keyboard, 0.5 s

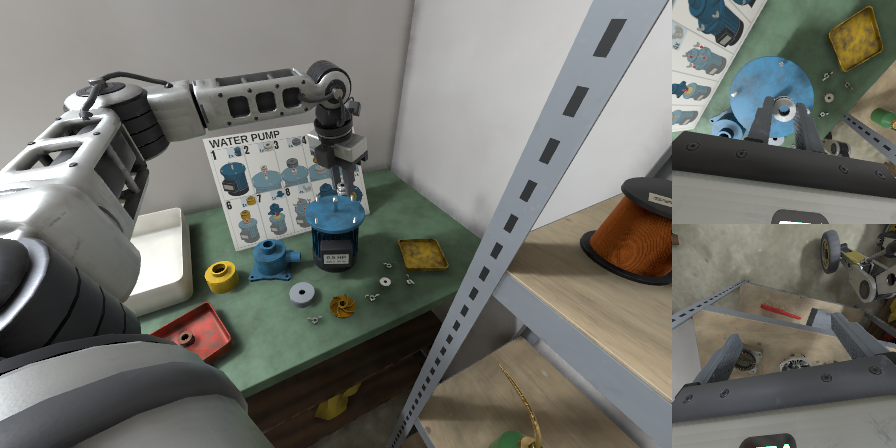R 338 472 -394, 0 100 0, -78 0 63, 110. L 15 298 503, 14 98 15, 75 0 -67, 26. Base. Head 39 39. Camera 518, 0 63 78, 100 0 0

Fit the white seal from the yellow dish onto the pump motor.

L> a14 f2 x26
